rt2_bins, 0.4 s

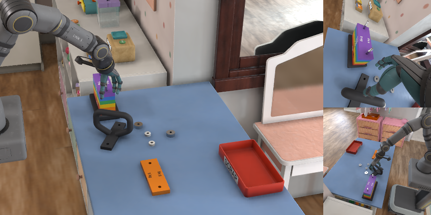R 476 130 147, -13 -13 -98, 73 66 -18, 67, tips 12 0 104, 20 79 105, 5 79 105. Base. Camera 202 -1485 1081, 24 82 -52, 96 -27 2

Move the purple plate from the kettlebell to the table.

0 129 167 127 135 118 73 39 128 128 128 128 128 128 128 128 128 128 128 128
